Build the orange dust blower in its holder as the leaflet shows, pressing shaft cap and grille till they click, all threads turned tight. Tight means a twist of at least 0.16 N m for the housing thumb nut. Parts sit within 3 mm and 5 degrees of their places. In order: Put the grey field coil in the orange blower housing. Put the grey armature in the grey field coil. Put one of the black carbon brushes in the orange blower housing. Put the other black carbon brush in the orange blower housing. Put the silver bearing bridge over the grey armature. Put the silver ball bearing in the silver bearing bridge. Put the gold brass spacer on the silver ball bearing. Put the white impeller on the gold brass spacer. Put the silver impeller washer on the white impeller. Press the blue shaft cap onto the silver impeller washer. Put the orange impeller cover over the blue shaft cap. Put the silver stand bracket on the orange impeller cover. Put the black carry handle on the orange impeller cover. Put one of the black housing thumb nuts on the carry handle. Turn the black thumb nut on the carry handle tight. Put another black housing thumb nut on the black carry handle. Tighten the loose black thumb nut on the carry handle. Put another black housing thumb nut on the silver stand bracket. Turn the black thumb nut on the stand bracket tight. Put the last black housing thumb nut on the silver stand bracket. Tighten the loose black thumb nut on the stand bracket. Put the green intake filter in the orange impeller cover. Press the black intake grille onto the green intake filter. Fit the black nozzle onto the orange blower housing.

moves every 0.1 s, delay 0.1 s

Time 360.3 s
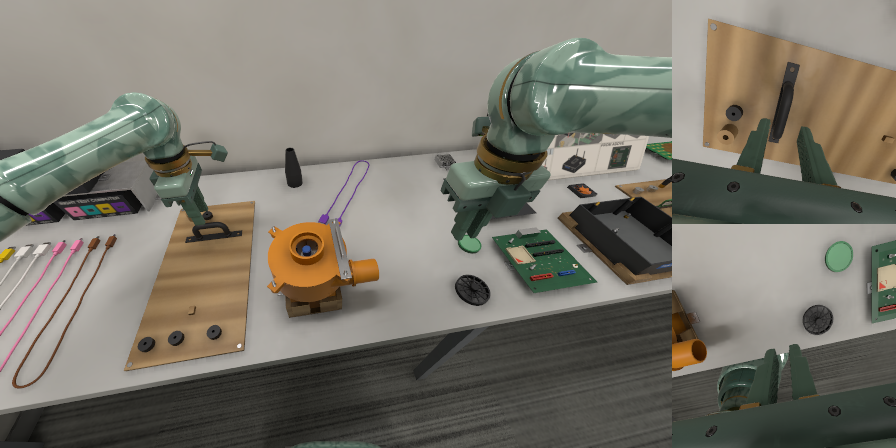C548 R549581317501600501599499517014e612521282 L422603349500600500516500401032e386553286 E500548

R500500499500500500500
hold
hold
hold
L500509501501501500500
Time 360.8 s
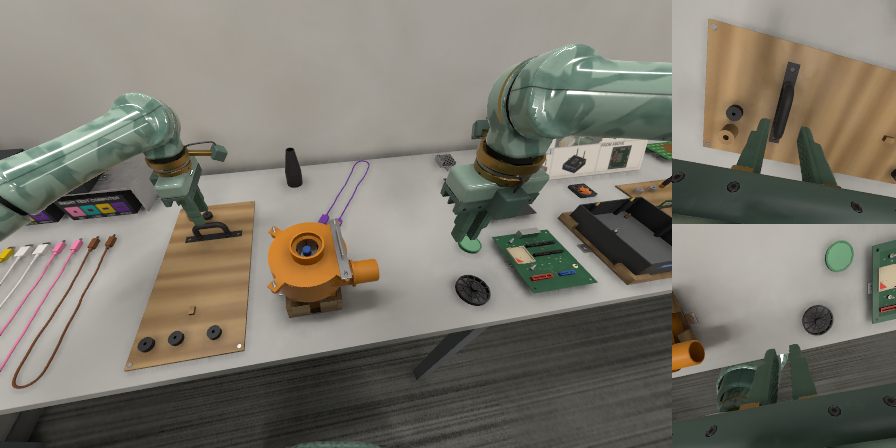C548 R549581317501600501599499517014e612521282 L422603349500600500516500401032e386553286 E500548

L500519501501502500500
L500523500
L500520500
L500511500
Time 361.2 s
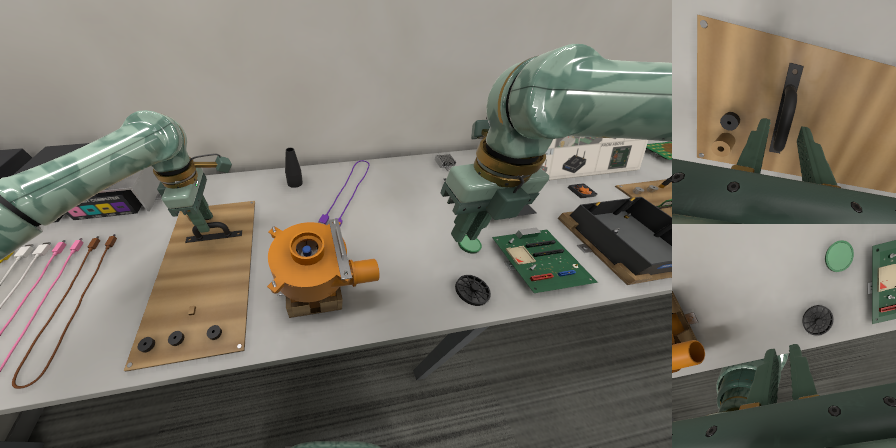C548 R549581317501600501599499517014e612521282 L423612349500600500515500401032e387558286 E500548

hold
hold
L500500499500500500475
hold
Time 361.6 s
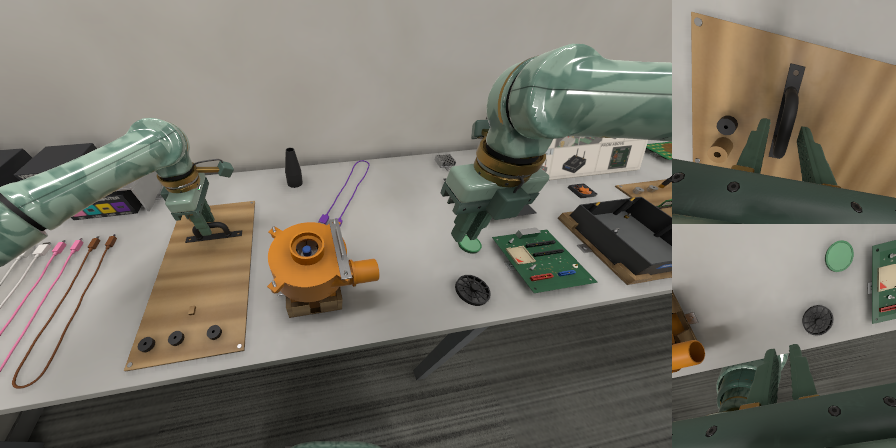C548 R549581317501600501599499517014e612521282 L422613349500600500515500401027e387558286 E500548

hold
hold
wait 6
L502486498
L504475497500498500500
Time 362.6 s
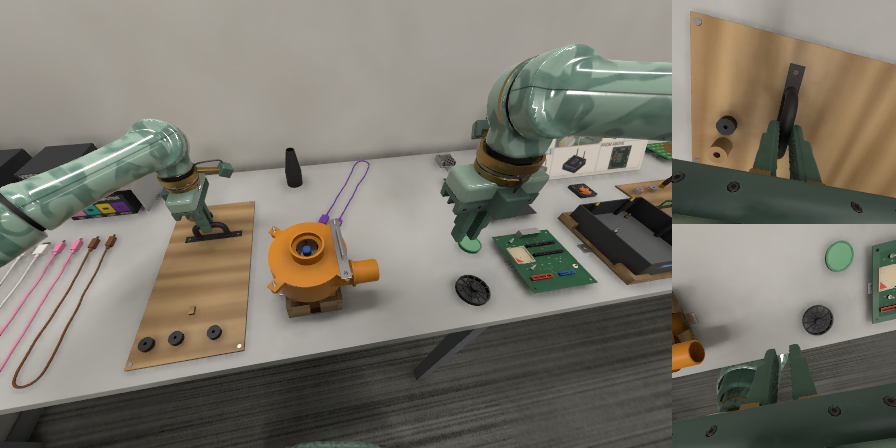C548 R549581317501600501599499517014e612521282 L423613349500600500515500401013e386557286 E500548

L509475493500492500500
L515481489500485500500
L518483487500482500500
L520483485499482500500
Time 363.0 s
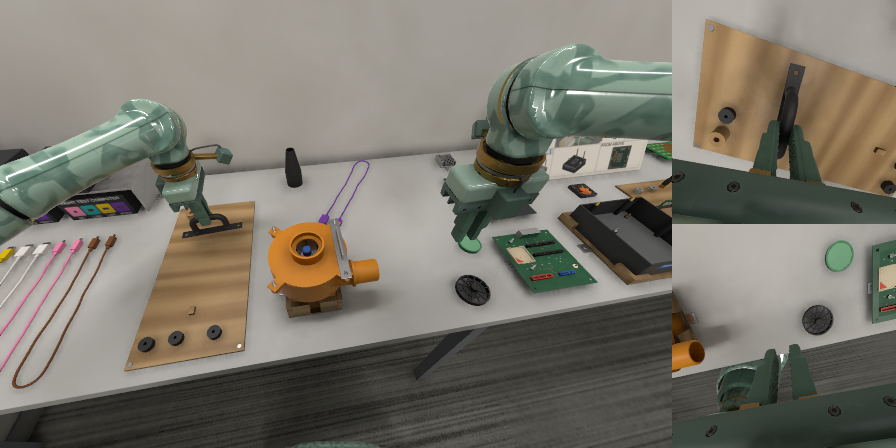C548 R549581317501600501599499517014e612521282 L427603346500600501530501405013e385552286 E500548

L520484485499481500500
L520484485500481500500
L520484485500481499500
L520483485499481499500
